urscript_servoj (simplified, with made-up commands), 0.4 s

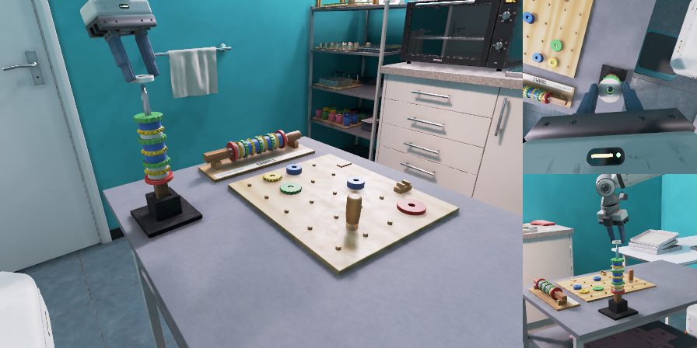R joints -50 16 93 -17 81 -55, 414 318 310, 11 -32 -94, -95 -32 -1, 40. Torso joints 443. Base. Camera 227 -328 389, 51 75 -42, 81 -58 -4
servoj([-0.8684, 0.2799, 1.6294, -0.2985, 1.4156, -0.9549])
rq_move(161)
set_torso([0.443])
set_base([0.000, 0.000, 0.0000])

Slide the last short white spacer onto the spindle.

servoj([-0.8712, 0.2998, 1.6683, -0.3017, 1.3604, -0.9348])
rq_move(183)
